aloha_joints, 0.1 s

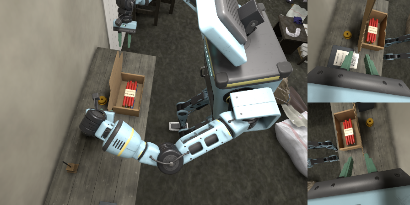R joints 126 52 -105 98 -64 67 -43, 517 -215 246, 5 43 -90, 99 -12 -1, 35. L joints 89 28 -52 67 93 -94 -66, 594 158 202, -9 -55 -83, -99 17 0, 35. Torso joints 457. Base. Camera 472 516 1022, -11 -44 -89, -99 4 10
[1.553, 0.493, -0.901, 1.163, 1.623, -1.637, -1.153, 0.32, 2.194, 0.910, -1.827, 1.709, -1.112, 1.171, -0.743, 0.32, 0.457, 0.000, 0.000, 0.000]

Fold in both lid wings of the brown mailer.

[1.552, 0.494, -0.900, 1.164, 1.623, -1.636, -1.153, 0.32, 2.238, 0.825, -1.893, 1.660, -1.180, 1.212, -0.657, 0.32, 0.457, 0.000, 0.000, 0.000]
